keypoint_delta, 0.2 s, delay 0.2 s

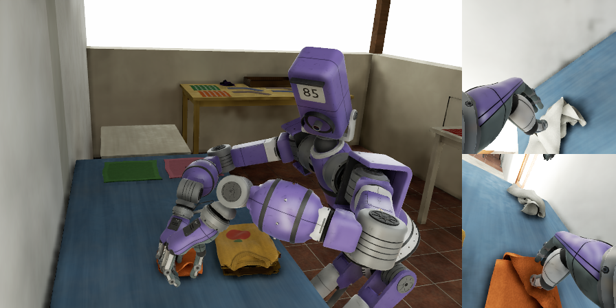R -135 728 1082, -1 100 -3, -41 -3 -91, 29, tips 15 25 124, 21 68 126, 4 69 125, -13 68 121. L -77 548 776, 0 100 0, 96 0 26, 24, tips 15 -27 124, 21 -66 125, 4 -66 125, -13 -67 122. Base. Camera 1560, 1 32 95, 100 -5 0

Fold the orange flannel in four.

R500503500498500496502500504t500501501i500500501m501499501r500500500 L500500500t500500500i500500500r500500500
